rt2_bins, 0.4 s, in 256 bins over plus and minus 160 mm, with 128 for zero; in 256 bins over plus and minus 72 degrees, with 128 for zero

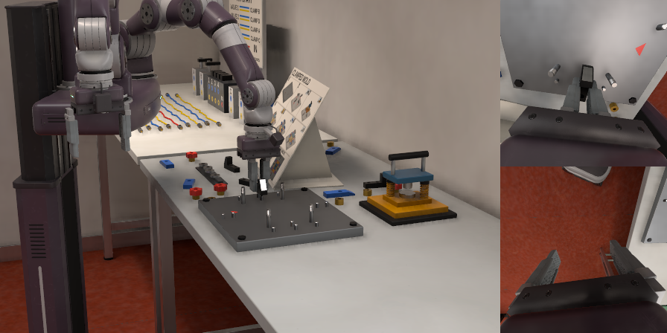R 113 -476 229, 0 0 -100, 87 49 0, 94. L 419 -159 58, 0 -1 -100, -94 -35 0, 18. Base. Camera 485 -2003 592, -5 97 -26, 100 4 -1

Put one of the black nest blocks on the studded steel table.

0 128 128 128 128 128 128 0 131 127 121 128 128 128 255 128 128 128
